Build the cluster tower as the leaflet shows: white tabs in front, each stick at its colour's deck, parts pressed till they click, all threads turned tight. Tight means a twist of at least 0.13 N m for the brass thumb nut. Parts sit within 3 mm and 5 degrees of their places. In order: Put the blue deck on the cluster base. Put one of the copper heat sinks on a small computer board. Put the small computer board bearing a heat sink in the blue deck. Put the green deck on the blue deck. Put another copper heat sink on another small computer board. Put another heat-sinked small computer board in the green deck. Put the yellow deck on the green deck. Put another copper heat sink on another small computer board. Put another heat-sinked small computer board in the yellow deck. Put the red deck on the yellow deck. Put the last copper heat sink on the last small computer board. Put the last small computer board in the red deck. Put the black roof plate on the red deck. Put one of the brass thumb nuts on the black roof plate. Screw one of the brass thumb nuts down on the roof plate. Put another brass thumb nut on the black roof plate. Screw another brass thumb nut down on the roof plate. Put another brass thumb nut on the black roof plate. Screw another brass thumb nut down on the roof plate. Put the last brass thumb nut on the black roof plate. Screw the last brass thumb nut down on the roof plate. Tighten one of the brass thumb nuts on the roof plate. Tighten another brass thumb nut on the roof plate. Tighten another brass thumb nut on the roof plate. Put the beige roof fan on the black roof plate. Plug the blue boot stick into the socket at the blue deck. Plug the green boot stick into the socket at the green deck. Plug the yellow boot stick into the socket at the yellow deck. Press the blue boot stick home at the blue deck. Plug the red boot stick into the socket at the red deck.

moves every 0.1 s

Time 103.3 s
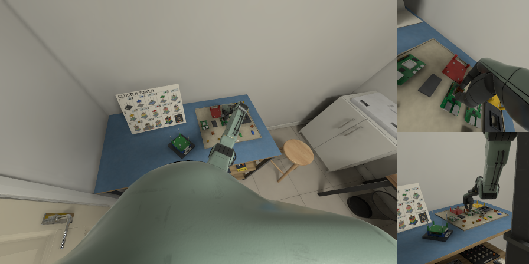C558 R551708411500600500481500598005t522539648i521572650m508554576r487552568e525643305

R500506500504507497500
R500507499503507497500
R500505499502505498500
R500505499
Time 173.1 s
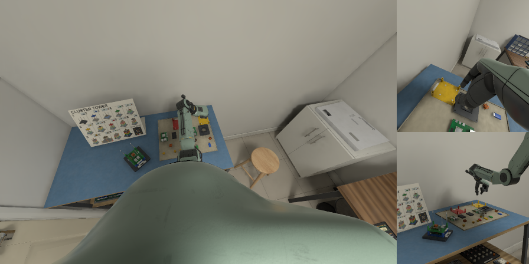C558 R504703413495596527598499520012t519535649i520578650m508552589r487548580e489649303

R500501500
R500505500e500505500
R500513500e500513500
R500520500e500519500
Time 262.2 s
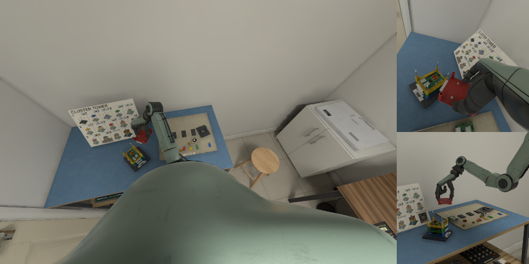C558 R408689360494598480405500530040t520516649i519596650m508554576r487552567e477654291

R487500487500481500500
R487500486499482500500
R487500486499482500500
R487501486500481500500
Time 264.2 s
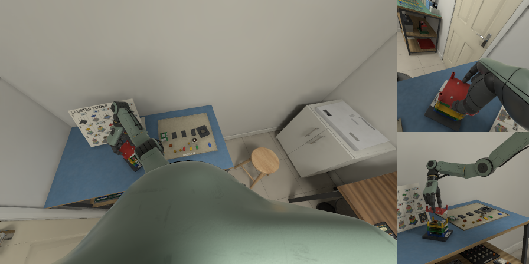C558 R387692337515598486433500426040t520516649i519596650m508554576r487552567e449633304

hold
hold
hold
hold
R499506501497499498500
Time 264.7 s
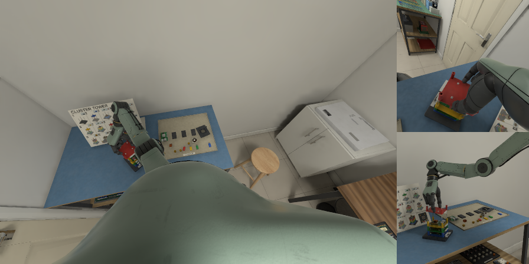C558 R387692337515598486433500426040t520516649i519596650m508554576r487552567e449633305

R498511500495499495500
R498510500496499496500
R499508500
R501507500
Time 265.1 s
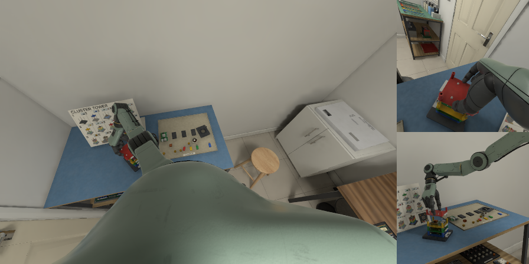C558 R387697336521596481434499425040t520516649i519596650m508554576r487552567e445624309

R502507500
R501510500
R500513500501500501500
R500509500
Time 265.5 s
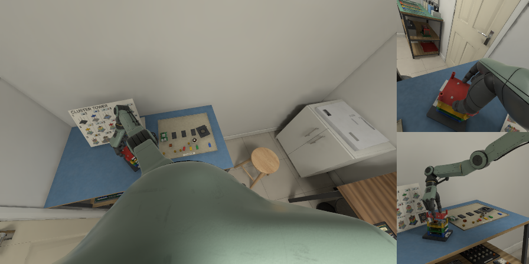C558 R387701337520596482434499425040t520516649i519596650m508554576r487552567e444623310

hold
hold
hold
R501505499503500503500
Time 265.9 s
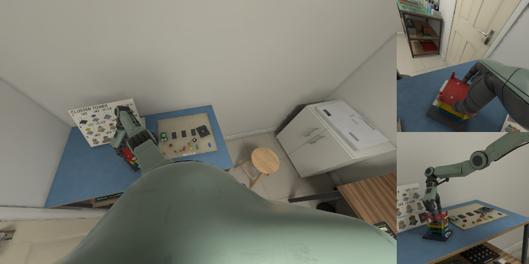C558 R387702337519596482434499425040t520516649i519596650m508554576r487552567e444624310

R502509498506500506500
R502510497506500507500
R502509498
R501509499501500501500
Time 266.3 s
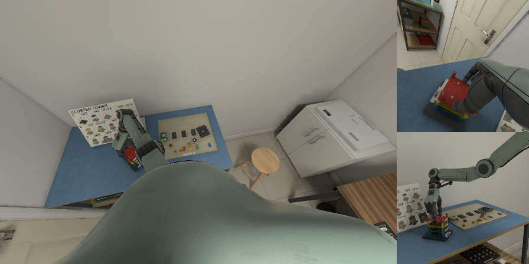C558 R387706336512599489434499425040t520516649i519596650m508554576r487552567e450634304

hold
hold
hold
hold
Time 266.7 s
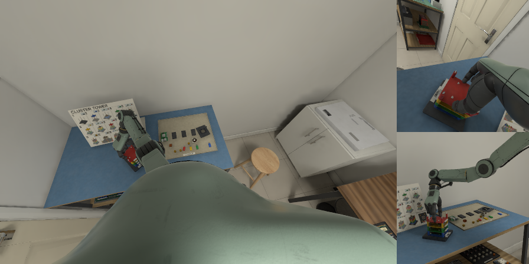C558 R387707336512599489434500425040t520516649i519596650m508554576r487552567e450634304

R500501500t500511499i501489499m500500502r500499502
Rt500502500i501498500m500500507r500497507
Rt499493500i500507500m500497510r500498508
Rt499491500i500509500m500499510r500499507
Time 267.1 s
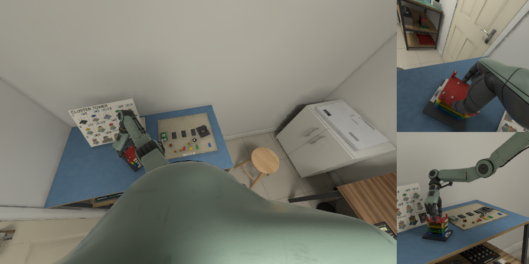C558 R387707336512599489434500425040t520516649i520597650m508552583r487549573e450634304

Rt499490499i499510499m500500507r500499506
Rt500493499
Rt500496499i500501500
Rt500500501i500499500r500500501
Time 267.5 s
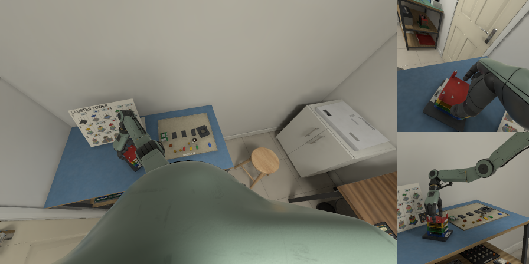C558 R387708336512599489434500425055t519505648i519606650m508552589r487548579e450634304

Rt500502500
Ri500499500
Rt500502500
hold
R500499500
R500487500
R501473500
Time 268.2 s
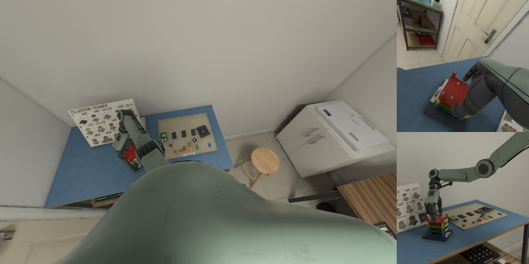C558 R387705336512599489434500425052t519508649i519605650m508552590r487548580e450635303

R504464501500503500500
R508463503500507500500t500501500i500498500
R514472506501513500500t500504500i500494500
R519484508501517499500t500508500i500491500
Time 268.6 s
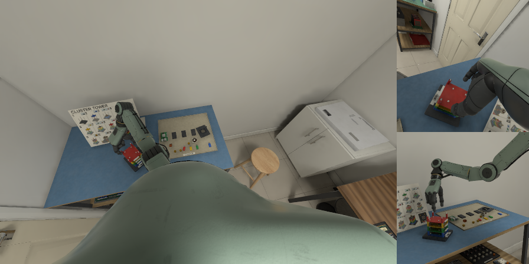C558 R390691338510599490426500433050t519509649i519602650m508552590r487548580e456640300

R521492508501519499500t500510500i500490500
R521494509501519499500t500511500i500490500
R521497509501519499500t500510500i500489500
R521499509501519499500t500510500i501489500
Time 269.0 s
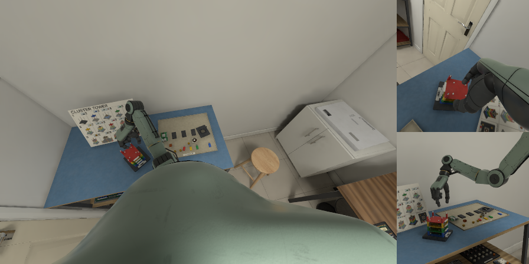C558 R399688342508599489410502456030t519522649i519589650m508552589r487548580e465648295

R520501508501519500500t500509500i501489500
R520502508501519500500t500509500i500496500
R520504508502519499500t500503500i500496500
R519505508502519499500t500504500
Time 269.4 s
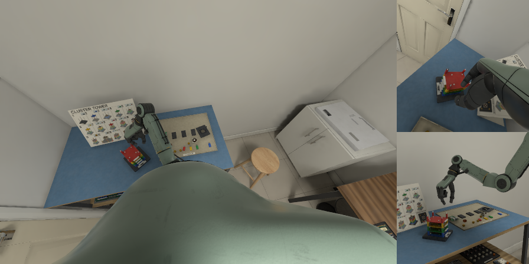C558 R408689345505599489401504485016t519532649i520581650m508552589r487548580e474655289

R519507508501519499500t500502499i500497499
R519509508501519499500t500501500i500500501
R519510508502519499500t500501500i500499500
R519511508502519499500t501506499i501494499m500500498r500500498
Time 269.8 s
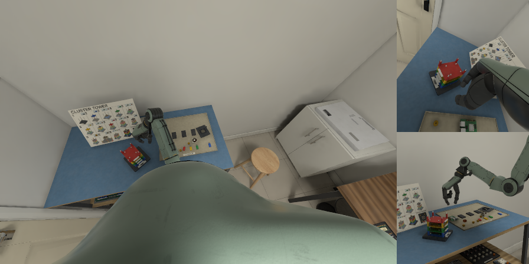C558 R416692349503599490401505514014t519533649i520579650m508552589r487548580e480659281

R519512508502519499500t501500500i500499500m499500500r499500500
R518514507502518499500t500499500m500500501r500500501
R517515507502518500500r500500501
R518516507502519500500
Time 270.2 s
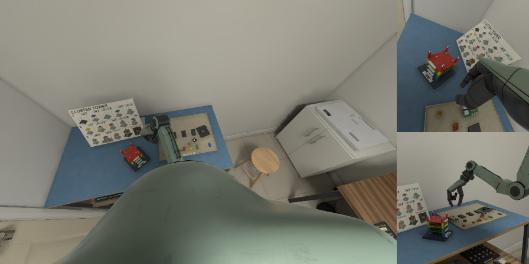C558 R424698353501600491409505542012t520534648i521578650m508552590r486548580e485663273

R518516507502519499500
R518516507503519499500
R518516508503519499500
R518517507502519499500
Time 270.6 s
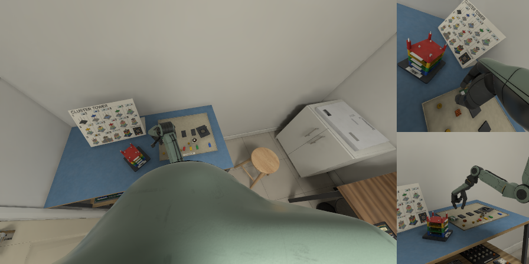C558 R432705356500600494426504567013t520534648i521578650m508552590r486548580e489665265

R518517507502519499500
R518517508502519499500
R518517507502519499500
R517517507502519499500
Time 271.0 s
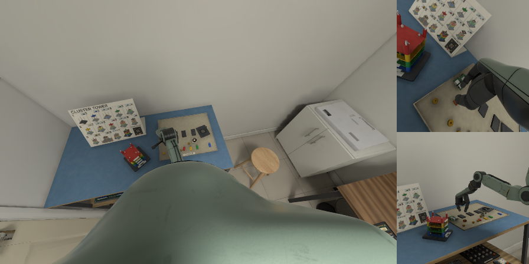C558 R439712359499600496445503584013t520534648i521578650m508552590r486548580e492667259

R517517507502519499500
R518516508502519499500
R517516507502518499500
R516515506502517499500
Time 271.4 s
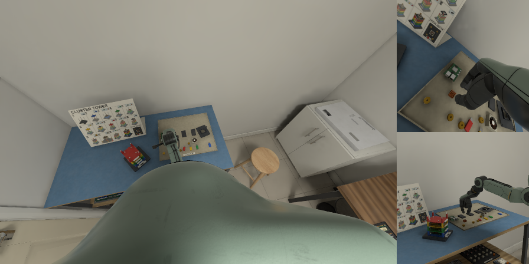C558 R448720363499600499475501597013t520534648i521578650m508552590r486548580e493667256

R510511504502511499500
R503504502501504499500
hold
hold
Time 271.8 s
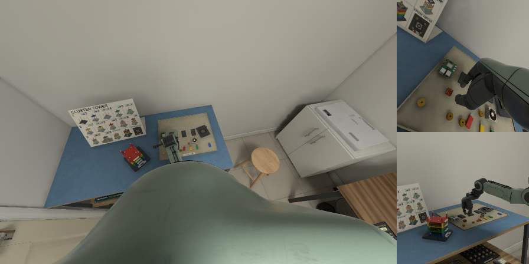C558 R451722364500600500485500599013t520534648i521578650m508552590r486548580e493667256

hold
hold
hold
R494508499500501500500
R488516498
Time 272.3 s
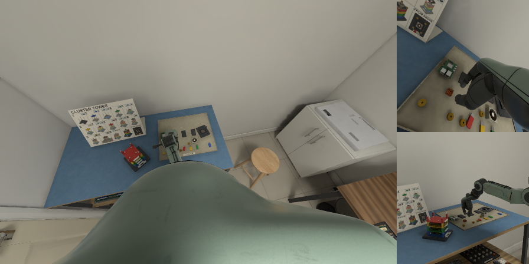C558 R449724364500600500485500599013t520534648i521578650m508552590r486548580e493667256

R488517499
R491515499
R496514499
R499511500500500500500
